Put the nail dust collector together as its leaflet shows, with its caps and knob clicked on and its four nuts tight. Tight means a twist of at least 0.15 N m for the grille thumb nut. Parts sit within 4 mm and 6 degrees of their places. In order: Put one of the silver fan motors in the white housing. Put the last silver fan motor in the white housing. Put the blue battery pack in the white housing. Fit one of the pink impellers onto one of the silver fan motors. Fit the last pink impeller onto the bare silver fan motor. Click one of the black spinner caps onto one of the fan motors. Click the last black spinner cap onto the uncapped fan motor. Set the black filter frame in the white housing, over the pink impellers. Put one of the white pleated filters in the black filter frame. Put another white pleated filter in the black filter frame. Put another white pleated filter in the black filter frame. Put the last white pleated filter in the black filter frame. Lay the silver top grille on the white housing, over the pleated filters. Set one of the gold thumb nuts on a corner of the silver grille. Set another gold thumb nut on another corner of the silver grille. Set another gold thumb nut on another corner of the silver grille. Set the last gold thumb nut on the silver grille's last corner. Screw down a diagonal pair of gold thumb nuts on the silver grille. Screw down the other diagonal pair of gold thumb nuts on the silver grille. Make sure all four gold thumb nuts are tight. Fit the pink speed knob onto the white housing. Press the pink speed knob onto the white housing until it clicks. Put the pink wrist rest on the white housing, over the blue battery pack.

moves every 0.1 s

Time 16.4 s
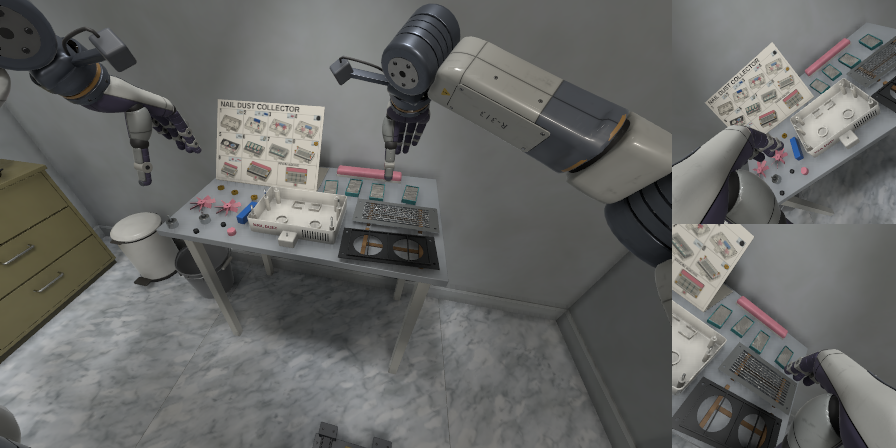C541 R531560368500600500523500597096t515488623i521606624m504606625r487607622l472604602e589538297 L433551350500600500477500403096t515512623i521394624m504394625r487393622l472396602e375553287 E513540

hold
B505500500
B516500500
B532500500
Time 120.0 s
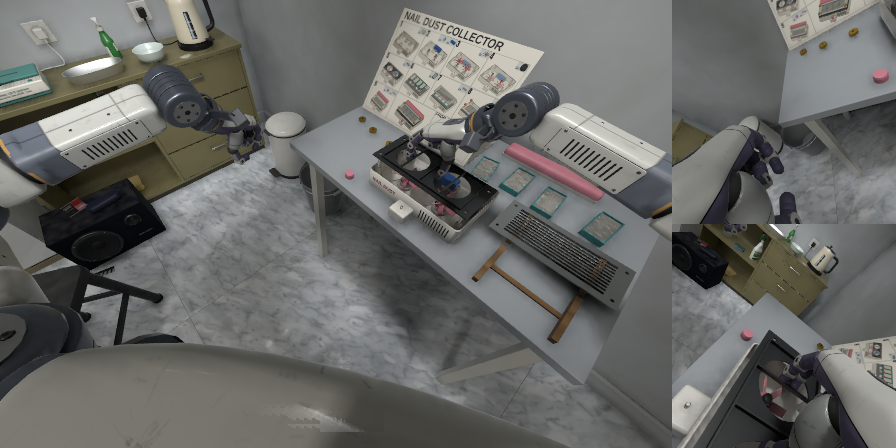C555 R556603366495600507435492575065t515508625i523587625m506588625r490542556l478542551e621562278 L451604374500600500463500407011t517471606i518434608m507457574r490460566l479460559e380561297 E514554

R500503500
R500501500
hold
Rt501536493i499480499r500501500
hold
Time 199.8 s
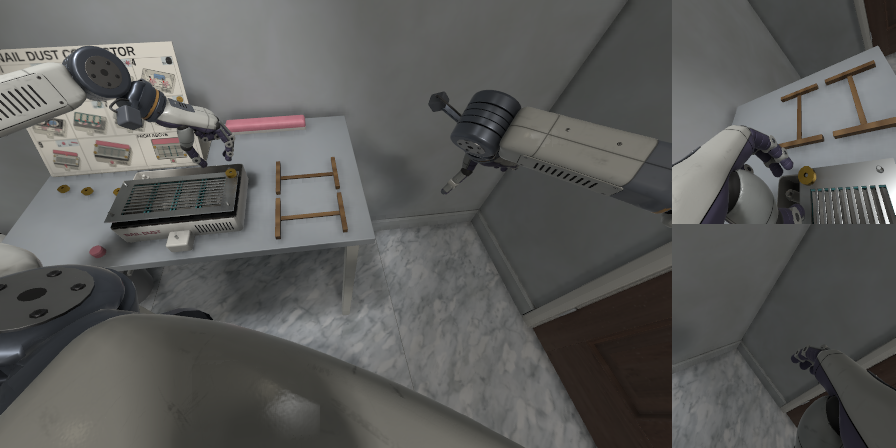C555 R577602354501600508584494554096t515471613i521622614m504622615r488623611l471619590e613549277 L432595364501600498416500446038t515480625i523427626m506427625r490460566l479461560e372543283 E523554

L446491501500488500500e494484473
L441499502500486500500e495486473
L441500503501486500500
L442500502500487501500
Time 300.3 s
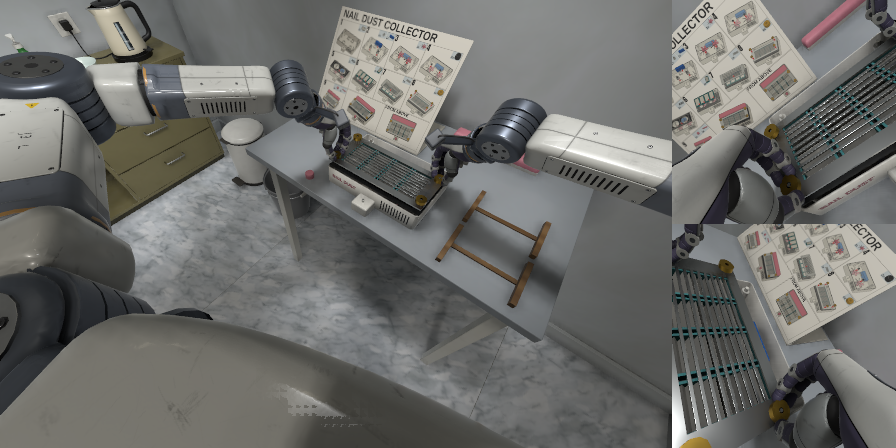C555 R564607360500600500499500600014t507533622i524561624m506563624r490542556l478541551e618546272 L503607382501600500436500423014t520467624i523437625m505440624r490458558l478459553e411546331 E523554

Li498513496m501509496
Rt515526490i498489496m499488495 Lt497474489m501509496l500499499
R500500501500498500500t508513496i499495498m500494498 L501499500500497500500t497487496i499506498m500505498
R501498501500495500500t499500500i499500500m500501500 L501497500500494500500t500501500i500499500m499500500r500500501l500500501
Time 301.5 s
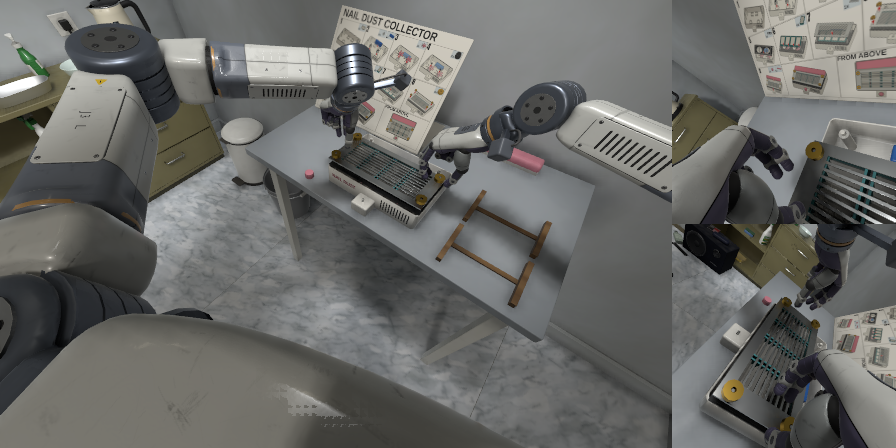C555 R558601352500600500419500559034t514522624i524571625m506571625r490540563l478540556e620552270 L510601390501600500530499405034t516478624i523429625m506429625r490460564l478461557e438542340 E523554

R477500473500454500500r500500502 L523500526500451501500r500500502l500500502e580508506
R482500479500461500500r500500502 L518500521500458501500l500500502e569507499
R489501487499474500500l500500501 L511501513500472501500r500499501
R495501494499487500500 L504501505501486501500
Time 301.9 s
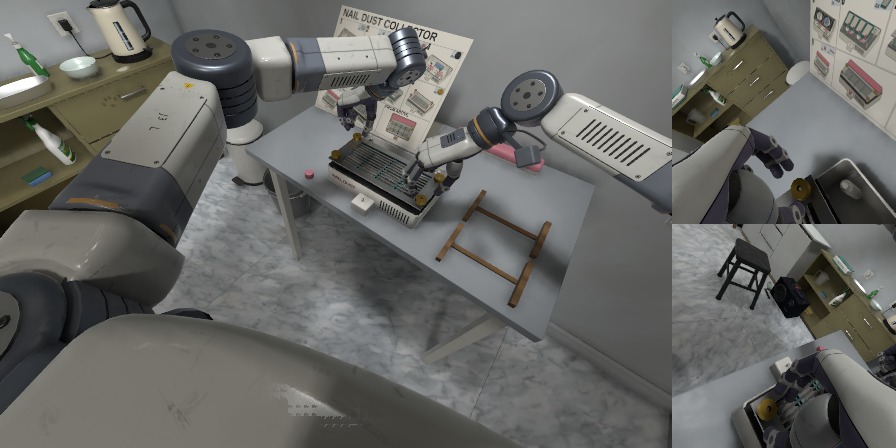C555 R551601343500600500401500510035t515522624i524572625m506571625r490540565l478540558e616556274 L517601399500600499576499435034t516478624i523429625m506429625r490460566l478461559e464544341 E523554

Rl501500501 L501500501
Rl501499501
R500500500500500500500 L500500500500500500500
R500500500
hold
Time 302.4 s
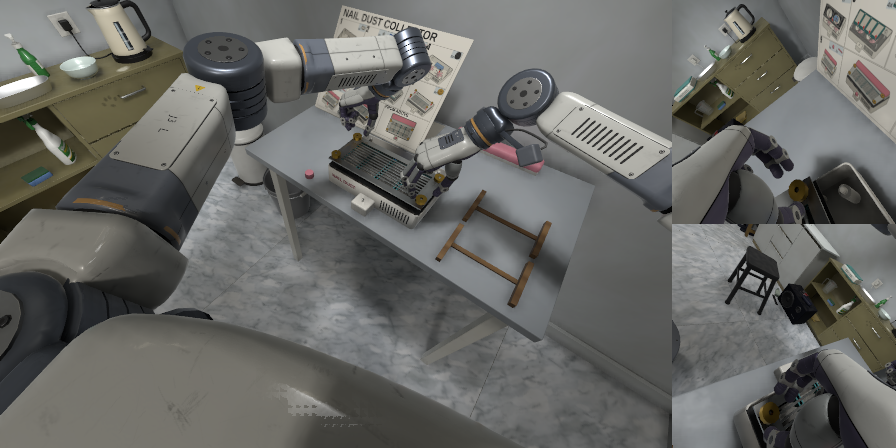C555 R550601343500600500400500507035t515522624i524572625m506571625r490540566l479539559e615556275 L518601399500600500579500438034t516478624i523429625m506429625r490459566l478461559e466545341 E523554

hold
R500503499 L500503500
R500507499 L500507500
R500511499 L500511499
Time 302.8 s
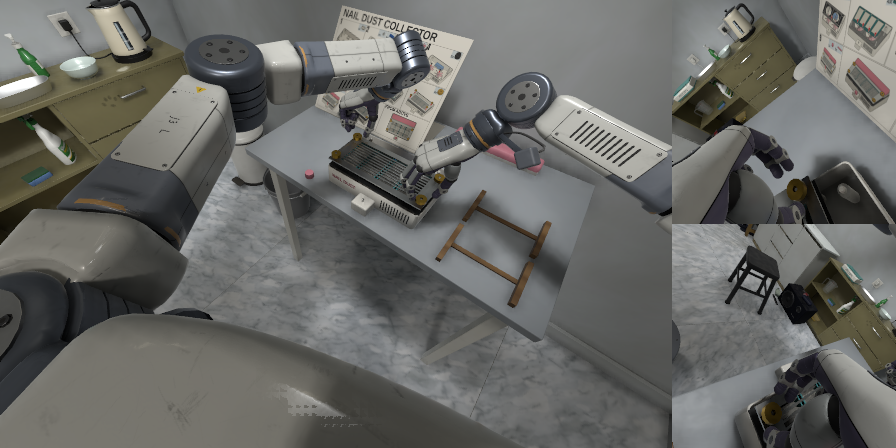C555 R550603343500600500400500507035t515522624i524572625m506571625r490540566l479539559e615557275 L518603399500600500579500438034t516478624i523429625m506429625r490459566l478461559e466545341 E523554

R500512499 L500512499
R500510499 L500510500
R500507500t500505500i500495500m500495500 L500507500t499495500i500504500m500504500
L500504500
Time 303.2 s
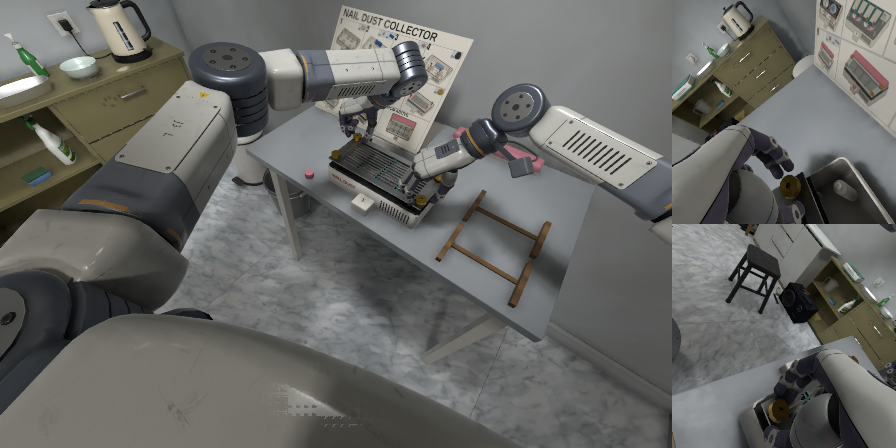C555 R550606342500600500400500507033t515523624i524571625m506570625r490540566l479539559e615559274 L518606399500600500579500438033t515477624i523430625m506430625r490459566l478461559e466547341 E523554

Rt500505500i500495500m500495500 Li500505500
Rt500504500i500495500m500496500 Lt500496500i500505500m500504500
Rt500504500m500497500 Lt500496500i500504500m500504501
Rt500503499i499498499m500498499 Lt500499500i500501500m500501500
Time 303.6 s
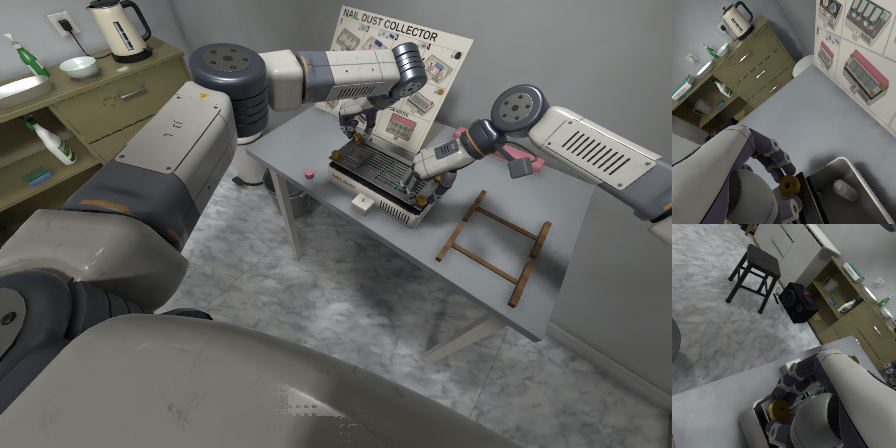C555 R550606342500600500400500507020t515529624i524564626m506564626r490540566l479539559e615559274 L517606399500600500579500438021t515471624i524435625m506436625r490459566l478461559e466548341 E523554

Rt501511497i499495499m500494498r500500498l500500498 Lt501494498i500503499m500502499r500500499l501500499
Rt501515495i499493498m500493497r500500497 Lt502486495i499507497m500505497r500500497l501500497
R500500500500502500500t502517494i499491497m500491496l501500497 L500500500500502500500t502480493i499510497m500508497
R499499500500514500500t502516495r500500497 L500499500500514500500t502479493i498511497m499508497r500500497l501500497
R499498499501528501500i498491497m499491496r500500497l501501497e517491484 L499499500500528500500t503478492i498512496m499508496r499500497l501500498
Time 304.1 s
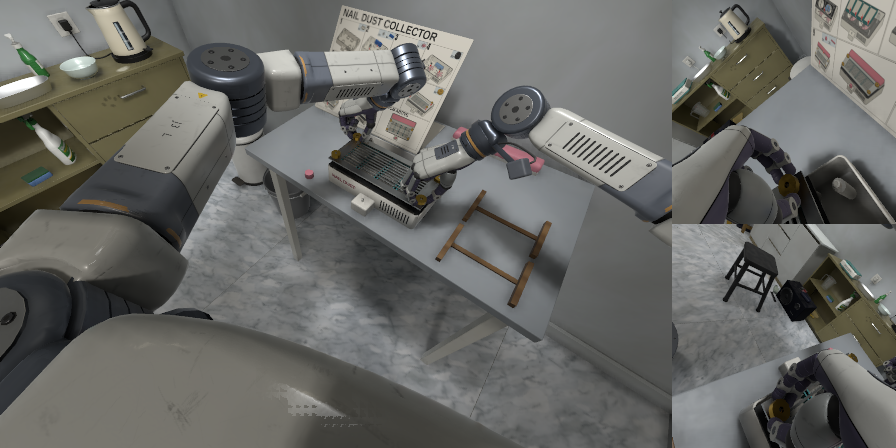C555 R550607342500600500400500509016t515531623i524563625m507563625r490540563l479539557e616559273 L517607399500600500577500436016t515468623i524436625m506437624r491460563l479461557e464547341 E523554

R499498500501538502500i498492498m499491497e520480481 L499499499501538500500t503479492m500508497l500500498
R499497500501542502500m499492497r500500497l500500498 L499498499501542500500t502479493i498513496r500500497l500500498
R499497501501542501500t501515496i499493498m500493498l500500498 L499498500501542500500t501481494i499512497m500507498l500500498e459492499
R499498500501541501500t501513496m500494498r499501497l500500498e508479490 L499498500501541500500t501483495r500499497l500499498
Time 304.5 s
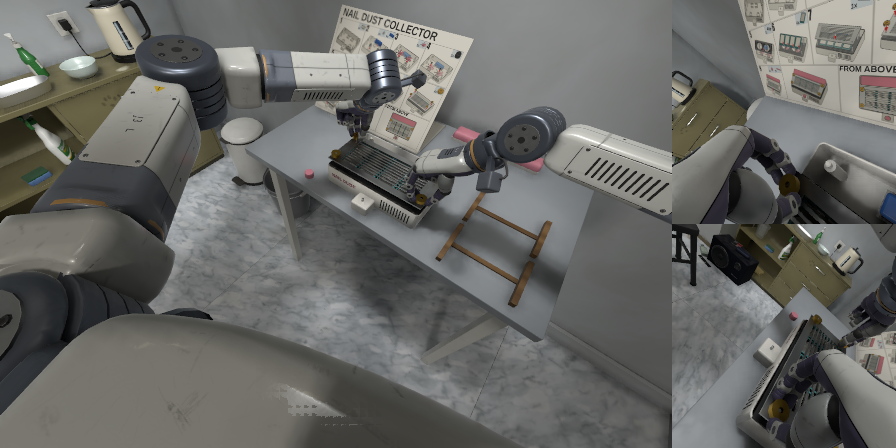C555 R550606342499600501417499556016t515531624i523563625m506562625r491540559l479540554e623550267 L517606398499600501536501407016t516468623i524436625m506438624r490460560l479461554e448545342 E523554

R500498500500540501500t501512496i499494498m500495498l500501498e504492495 L499498501501540499500t500485495i499510497m500505498l500499498
R500499500500541500500t501510497i499495498m500496498 L500498501500540499500t500489497i498508498m500504499r500499498
R500498501500544500500t501509498i499496499r500501499l500501499 L500498501500543499500t499492498i498506498m500502499r500499498l500499499
R499498501500546500500t500508498l500501499 L500498501501545499500t499494498i498505498m500501499e472501494
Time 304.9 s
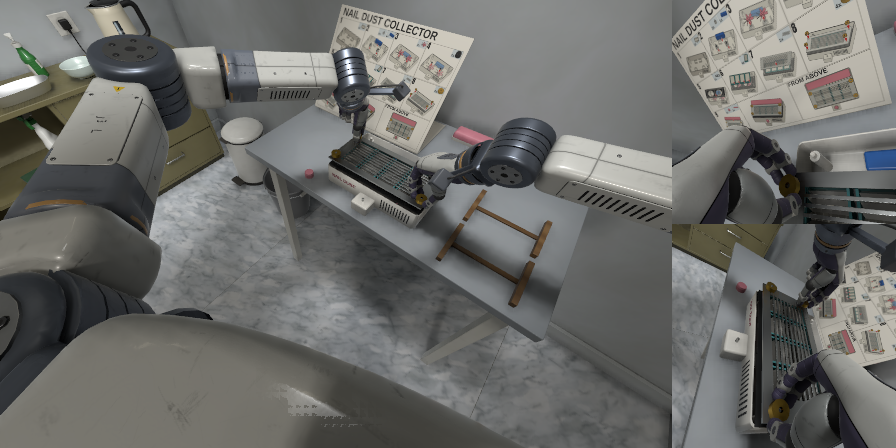C555 R550606342500600502466498594017t515531624i524563625m506562625r490541557l479541552e623547267 L517606399500600501475501403017t515469624i524437625m506438625r490459557l479460552e435545340 E523554

R500498500500545500500t501509498i499495499r500501499 L500498501501544499500t499495499i499504499r499499499l500499499
R500499500500543500500m500496499r500502499 L500498501501542499500t499496499m501501500l500499500
R500499499500540499500t501509498i499496499 L500499501500541499500t500492498i499505499m501502500
R500499499500539499500t501507498m500497499 L500499500500540499500m500502499r500499500e498514500
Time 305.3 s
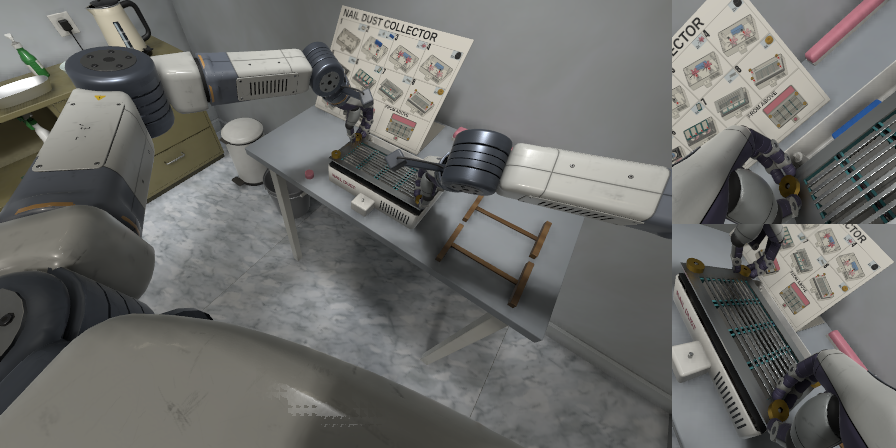C555 R550606342500600502517498599017t515531624i524563625m506562625r490543556l478541551e616549274 L517606399501600501430502428018t515469624i524436625m506437625r490458556l478459551e429548338 E523554

R500499500500539499500t501506499i499497499 L501499500500539498500t500493498
R500499500500540500500t501504499m500498499e469502524 L501498499500540499500t499494498e515529503
R500500500499545500500i500497499r500500501l500500501 L501499500500545500500e529533504
R500500500499550500500t500503499m500499500r500499502l500500502 L500500500500550501500t500492498
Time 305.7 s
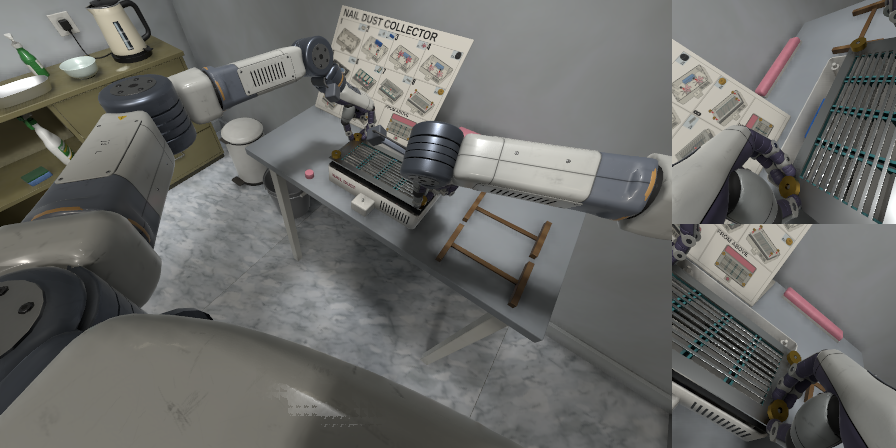C555 R550606342501600501571498571018t514530624i524563625m506562625r490543556l478541551e605550284 L517606399502600500402502481018t515470624i523437625m506437624r490457556l478458551e435558339 E523554

R499501500499549500500t501504499 L500501500501549501500t500491498
R499502500499543501500t502506498i499497499m500498499r500499502l501499502 L500501501501543502500t500490497i499505498m500503499
R499502500499529501500m500497499 L499501500501530502500
R499501500499514500500t503506499l501500500 L500501500500515502500
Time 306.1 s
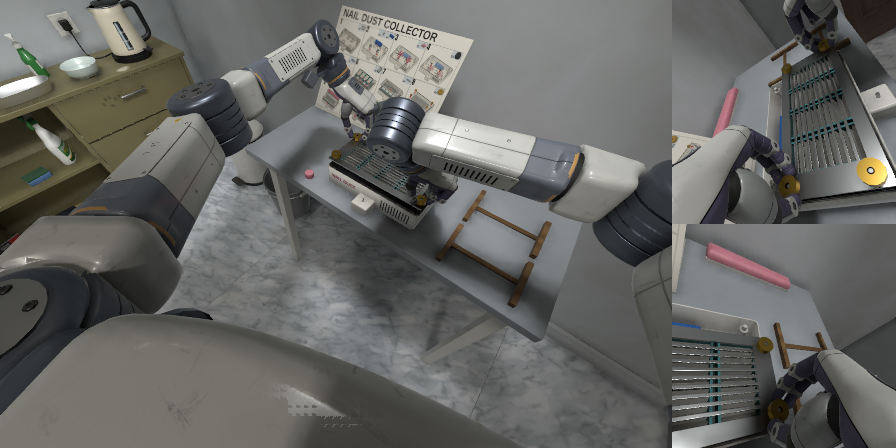C555 R550606342500600500597500524018t514530624i524563625m506563625r490542558l478541553e592555290 L517606399501600500406501534017t515469624i523437625m506437624r490457556l478458551e456559341 E523554

R499501500t502507499i499495499m500496499r499501499e490445503 Lt499490497i499506498e513497500
R499501500500500500500t502508498r499501498l500501499 L499500500500501501500t499488496i499507498m501504498
Ri499493499l500501499 Lt499486496
Ri499495499r500501498l500500499 Lt500486496m500505498
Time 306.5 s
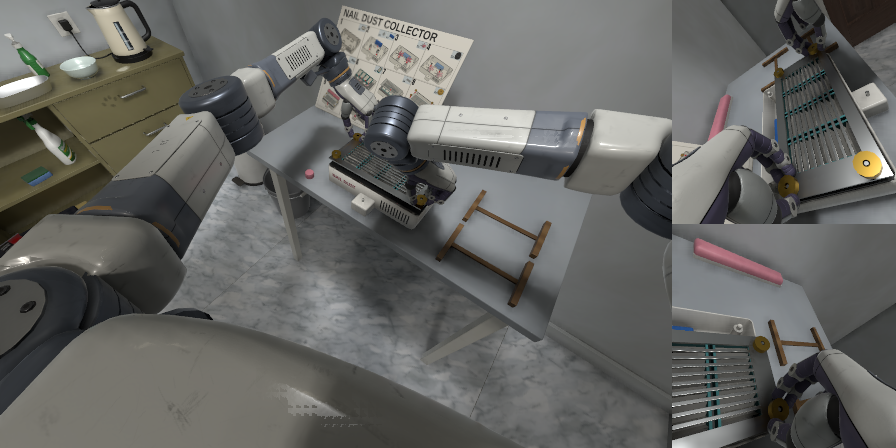C555 R550606343501600500598499517017t514531624i524564626m506563625r490543557l478542552e590542291 L517606399501600500409501542017t514468624i523437625m506436624r490457556l478458551e460558341 E523554

R500500500500497501500t502505499i499496499m500497499r500500499l500500499 L500500500500497501500t501491498i499505499m500505499
R500499500500486500500t501502500i500499500m500499500r500500501l500500501 L500499500500485500500t500497499i500502500m500501500
R501498500500473499500t500499500i500502500m500502500l500500501 L500498500500473499500t500501500i500499500m500498500
R501497500500461499500t500497500i500504500m500504500e526486485 L500498500500461498500t500503500i500496500m500496500
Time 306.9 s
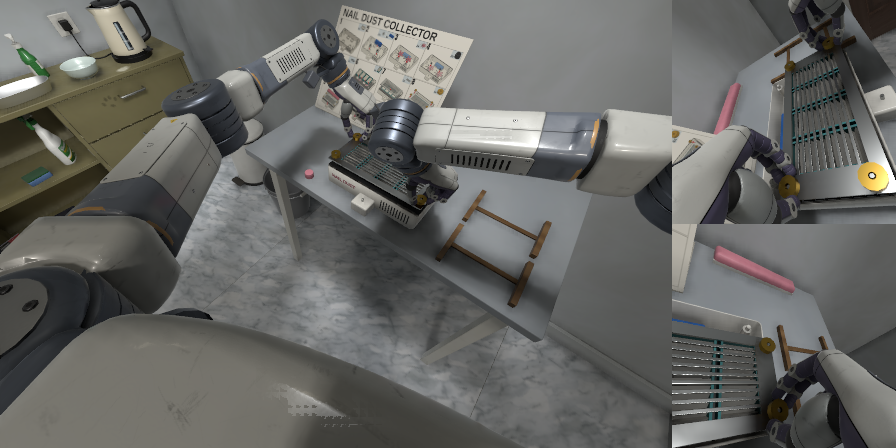C555 R550606342501600500594499534019t515529624i524564626m506563626r490543558l478542552e593540290 L517606399500600500403500525019t513470624i524436625m506436624r490457556l478458551e450559341 E523554

R501497499500454499500t499495500i500506500m500507500 L501497499500455497500t501505500i499494500m500494500e442498493
R501497499500452500500t500493500i500507500m500509500r500500502l500500502 L501497499500452498500t501507500i500493500r500502504l500500503
R500499498500455500500i500504500m500506500r500498506l501497503 L501497499500454498500t501505500m500496501r500501504l501502505
R500500499501458501500t501497500m500502500l501498504e532497476 L501498500500457499500i500498500r500503504l500501503
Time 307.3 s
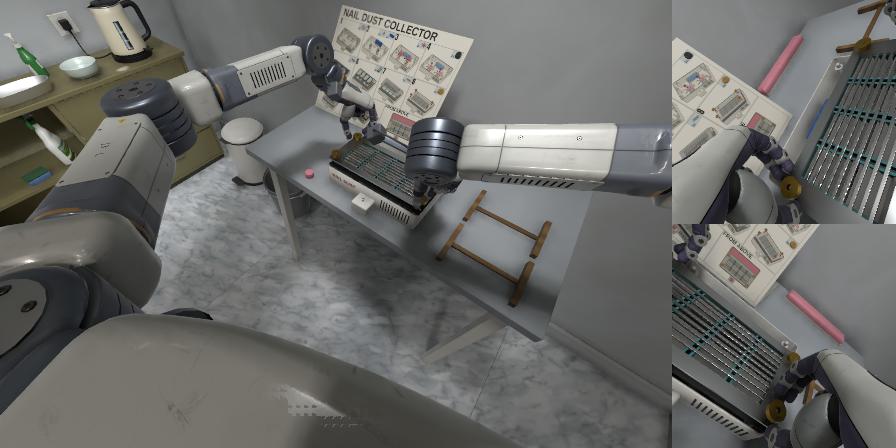C555 R550605342502600501556498583034t514523624i524571626m506572625r490542560l478541554e606536282 L517605399502600501407502464032t514476624i524429625m506430625r490459559l478459554e431557339 E523554

R500501500500459501500r500500503l500500503 L500501501500458499500r500501505l501502504
R501500501500459501500r500500502l500500503 L500500501500458500500r500501505e497494499
R501499501501459501500 L500500500500458500500t501501500r500499503l501501503
R501500501501459501500l501499502e520496478 L500500500500459500500r500500502
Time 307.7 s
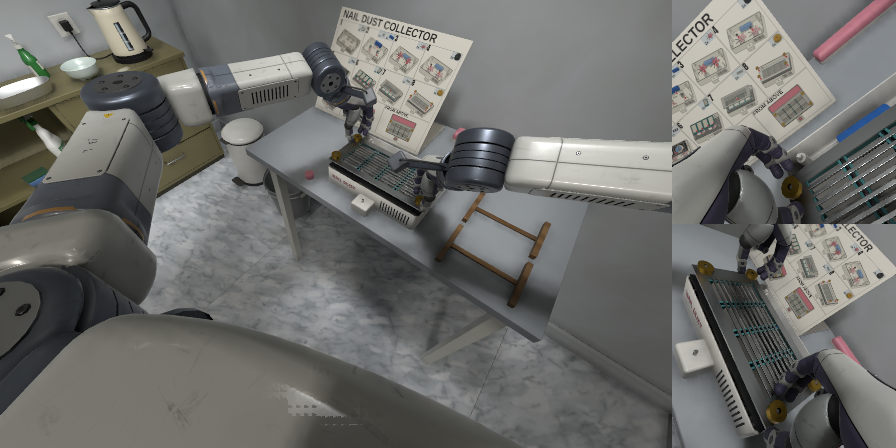C555 R550606342501600502504498600035t515522624i524572626m506572625r490541565l478539558e616536272 L517606399502600502440502420033t515477624i523429625m506429625r490460565l479461558e429555338 E523554

R501501501500460501500r500499501 L500500500500459500500l500500501e517494505
R501500501500461501500 L500500500499460500500l500500501
R501499501500462501500 L500500500499461501500
R501500501500464501500 L501501499499464501500
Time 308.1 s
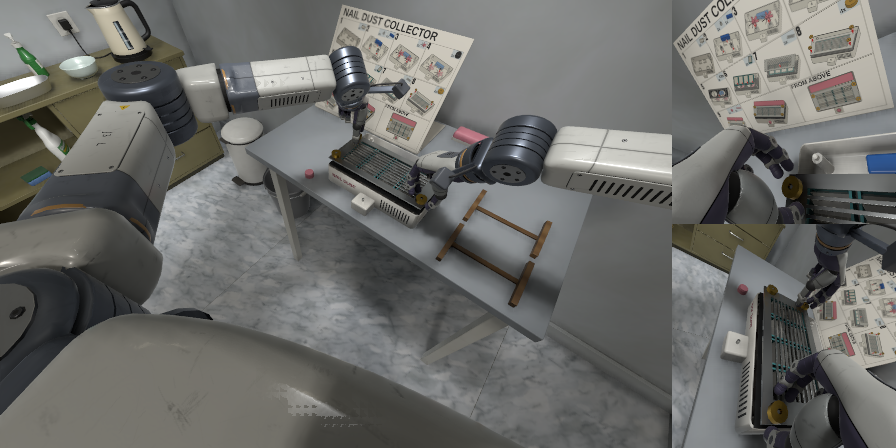C555 R550605342500600502452498588035t515522624i524572626m506572625r490540566l479539559e621534267 L517605399501600502490502401034t515478624i523429625m506429625r490460566l479461559e437552340 E523554

R500500502500465501500 L501502499499465501500
R499501501500465500500e504538502 L500502499499464501500e534500503
R499501500501460500500 L500502500499460501500
R501502499500455500500e490559513 L501502500499456500500
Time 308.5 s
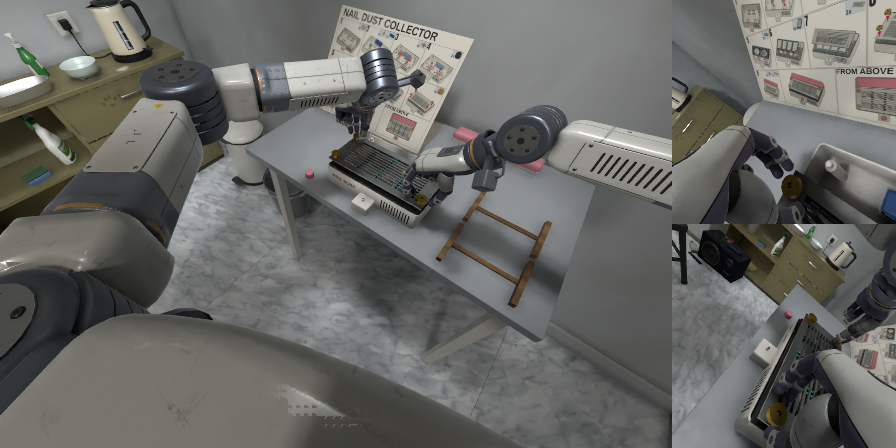C555 R550605342499600501416498555035t515522624i524572626m506572625r490540566l479539559e622546268 L517605399500600502538501408034t515478624i523429625m506429625r490460566l479461559e450553342 E523554

R501502500500450500500t500504501i500493500m500495500 L501502500498451500500t500496500i500505500m500505500
R501504500499446499500 L501501501499446500500
R500502501500447499500t500505500i500493500m500495500 L501502500499447500500i500505500m500505500
R500502501500452499500i500498500 L501502500499453500500t500497500i500505500m500505500
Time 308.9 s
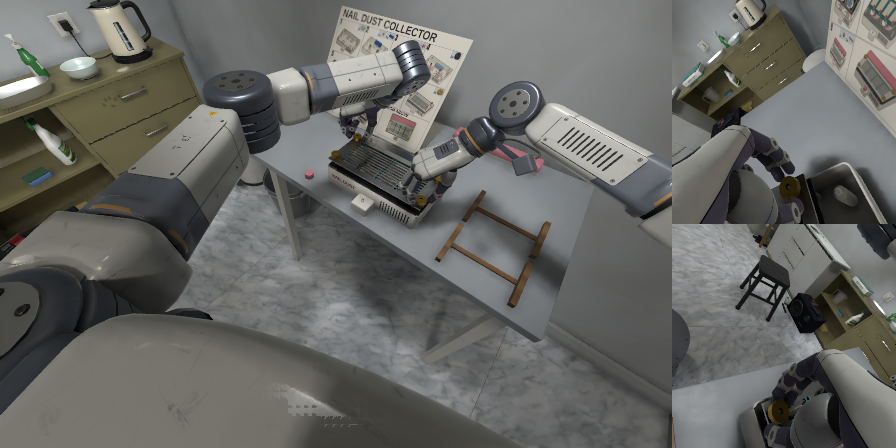C555 R550606342499600500400499497026t515525625i524565626m506567625r490540566l479539559e612560277 L517606399500600501584500446027t515475624i523433625m506433625r490460566l479461559e471556340 E523554

R500501500500472499500t501511497i499494498m500495498r500500499l500500499 L500501499499472500500t500497500m500503500
R500499500500501499500t500504499i500497499m500498499r500500501l501500500e500496500 L500499499500501501500m500502500e499496501
R500498499500528499500t501511497i499493498m500495498r500500498l500501498e523496482 L500499498500528501500t500497501i500501500m500500499e463495511
R499498499500546500500t502518495i499489497m500493498r500500497l501500497 L499499498500547501500t500498500i500503499m500503499
